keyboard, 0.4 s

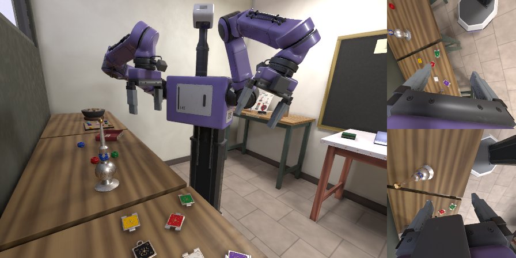R -152 92 576, 0 100 0, 56 0 83, 94. L 175 87 474, -34 94 5, 94 34 5, 94. Base. Camera 343, 1 26 96, 100 -4 0

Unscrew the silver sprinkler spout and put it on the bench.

R> a19 r2 s12 e39 L> a66 f31 w4 i8 q12 j8
